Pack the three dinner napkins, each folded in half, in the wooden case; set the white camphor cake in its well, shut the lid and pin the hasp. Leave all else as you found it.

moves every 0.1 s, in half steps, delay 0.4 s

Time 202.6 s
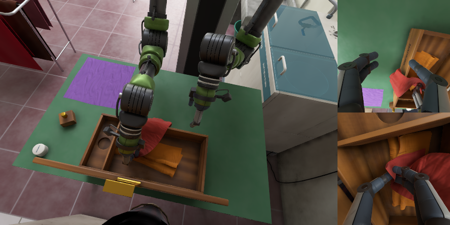C562 R476652288497599490531510594000t500492645i512506645m488505644e493623393 L529635320490599499486497401068t500543646i512458647m488458647e584630392

R510414529500504500500 L515488505507502538500
R513414537 L515488505507502535500
R515416545498504501500 L513488506507502535500
R518418552497504502500 L513488506507502535500
R519422559497504502500 L513490506506502536500
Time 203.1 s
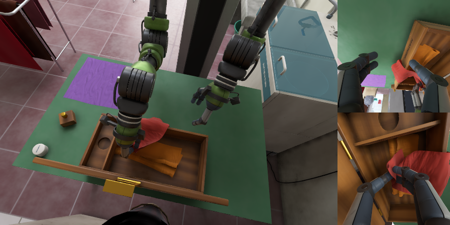C562 R477639291497599490533511594000t500492645i512506645m488505644e493622391 L531633321467594503486498401068t500543646i512457647m488458647e590632395

R519424563496504500500 L513490506507500535500
R519430566497504502500 L512490504506500534500
R519438566497506502500 L509492504505500527500
R519446566497506502500 L507494503
R519452566494506501500 L502498503501500509500
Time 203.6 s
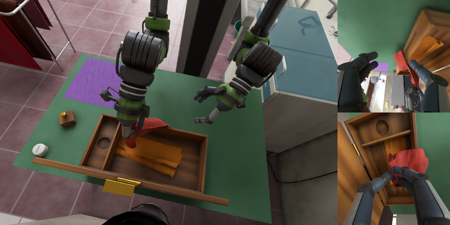C562 R480620301496599487535513593000t500492645i512506645m488506644e495622392 L533630322442581509485499401068t500543646i512457647m488458647e598635400

R519454566494506501500 L501498502
R519456566494508501500
R518460564497508502500
R517464560497506502500
R512472551497504502500
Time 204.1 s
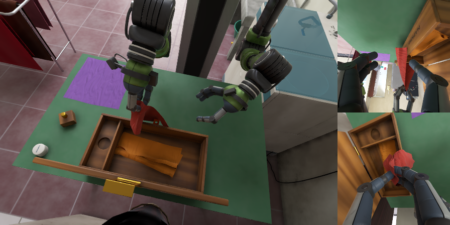C562 R484609313494599484538517591000t500492645i512506645m488506644e496623393 L535629323430571511485500401068t500543646i512457647m488458647e601635403

R510478543497504502500
R507486535
R506492529498504501500
R504496519
hold
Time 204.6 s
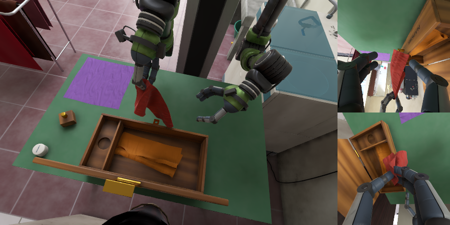C562 R488600327492598480542522588000t500492645i512506645m488505644e499625396 L535629323430570511485500401068t500543646i512457647m488458647e601635403

hold
hold
hold
hold
L488498496503510505500
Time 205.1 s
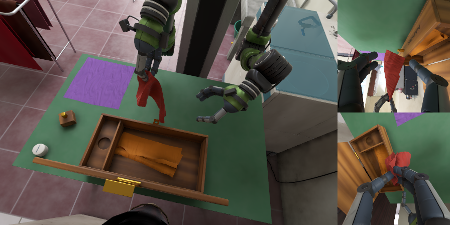C562 R488599331491597479544523587000t500492645i512506645m488505644e500625397 L535629323430571511485500401068t500543646i512457647m488458647e601635403

L477500488504520511500
L464502479508532516500
L457504475508538521500
L450502472510542524500
L447502471511542526500
